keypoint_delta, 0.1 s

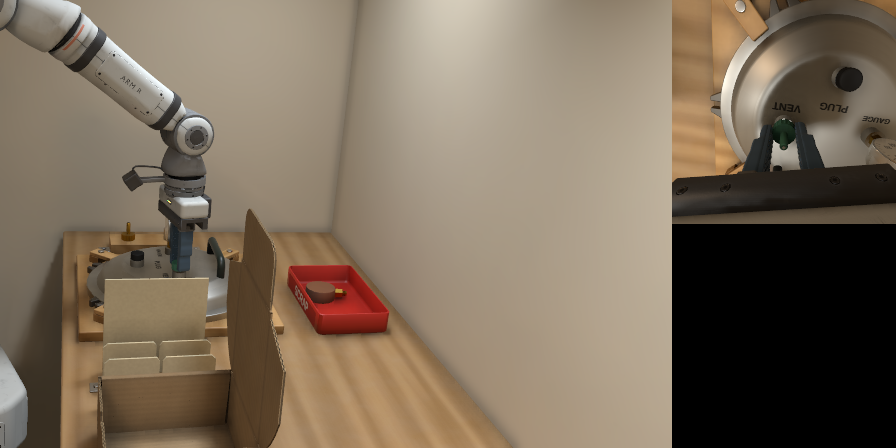R -209 522 1285, 0 100 -1, -51 1 86, 25. Camera 615, 4 31 95, 99 -11 0

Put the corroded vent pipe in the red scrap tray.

R500499500493501527504500471
